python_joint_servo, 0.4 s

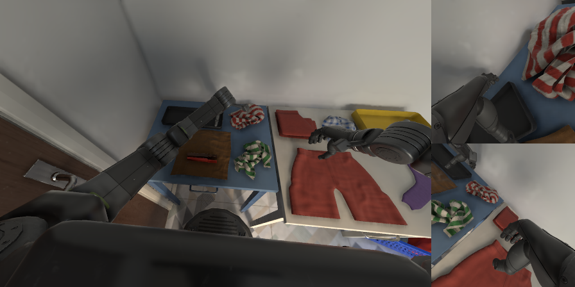R joints 56 89 -66 129 58 -50 41, 384 -340 923, 0 0 -100, 98 17 0, 50, tips 15 14 124, 21 79 125, 4 79 125, -13 79 122, -27 82 110. L joints 54 0 -49 59 3 -77 37, 628 45 818, 1 26 -97, -100 3 0, 96, tips 15 30 112, 21 -123 113, 4 -124 114, -13 -125 109, -29 -120 89. Torso joints 299. Base. Head 5 55. Camera 81 4 1377, 54 5 -84, 9 -100 -1
right.servo_j([0.974, 1.556, -1.158, 2.256, 1.010, -0.875, 0.716])
right.gripper.move(0.050)
right.move_thumb(0.015, 0.014, 0.124)
right.move_index(0.021, 0.079, 0.125)
right.move_middle(0.004, 0.079, 0.125)
right.move_ring(-0.013, 0.079, 0.122)
right.move_little(-0.027, 0.082, 0.110)
left.servo_j([0.946, -0.008, -0.863, 1.032, 0.053, -1.337, 0.639])
left.gripper.move(0.096)
left.move_thumb(0.015, 0.030, 0.112)
left.move_index(0.021, -0.123, 0.113)
left.move_middle(0.004, -0.124, 0.114)
left.move_ring(-0.013, -0.125, 0.109)
left.move_little(-0.029, -0.120, 0.089)
torso.move(0.299)
base.move(0.000, 0.000, 0.000)
head.move(0.087, 0.958)

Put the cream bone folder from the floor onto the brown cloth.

right.move_ring(-0.013, 0.080, 0.122)
left.servo_j([0.932, -0.016, -0.869, 0.994, 0.040, -1.296, 0.651])
left.move_thumb(0.015, 0.031, 0.111)
left.move_middle(0.004, -0.124, 0.113)
left.move_little(-0.029, -0.121, 0.088)
